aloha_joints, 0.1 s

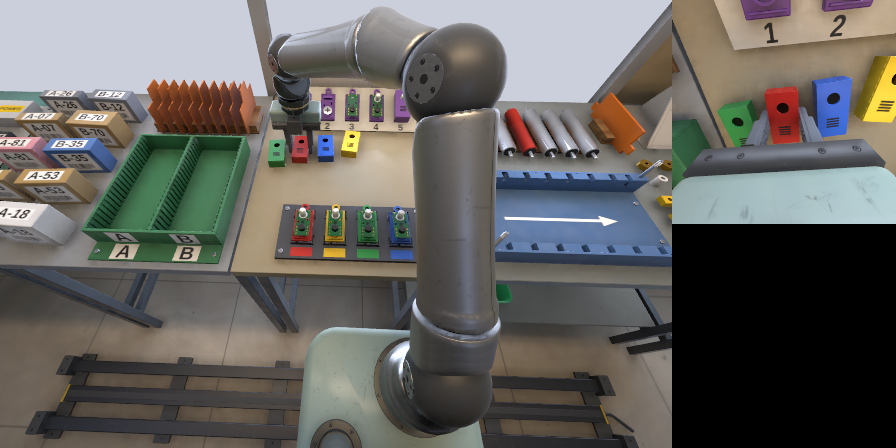R joints -6 37 34 83 -22 67 42, 552 270 17, 0 0 -100, 1 -100 0, 39. Torso joints 315. Camera 2 153 513, 54 3 -84, 5 -100 0
[-0.097, 0.644, 0.597, 1.447, -0.377, 1.166, 0.736, 0.36, 0.315]

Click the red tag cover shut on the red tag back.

[-0.089, 0.641, 0.611, 1.443, -0.381, 1.178, 0.739, 0.25, 0.315]
